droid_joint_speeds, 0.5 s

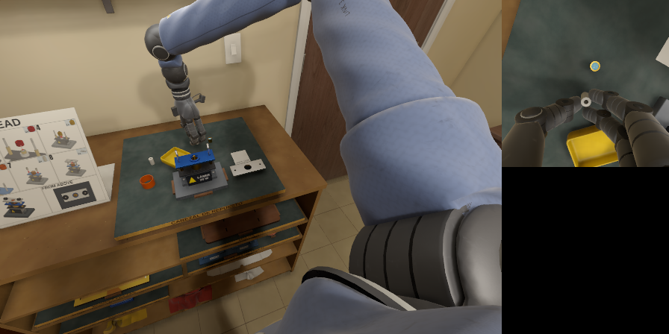R joints 116 32 -130 93 -68 23 -40, 825 -268 56, -6 -4 -100, -99 -12 6, 3, tips 0 -16 177, 15 14 178, -15 6 176. Torso joints 629. Base. Camera 124 -52 588, 58 -41 -70, -57 -82 0

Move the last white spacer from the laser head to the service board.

[-0.02, 0.02, 0.00, 0.00, 0.02, -0.02, 0.01, 1.00, 0.000, 0.000, 0.000, 0.000, 0.000, 0.000, 0.000, 0.000, 0.000, 0.000, 0.000, 0.000, 0.000]
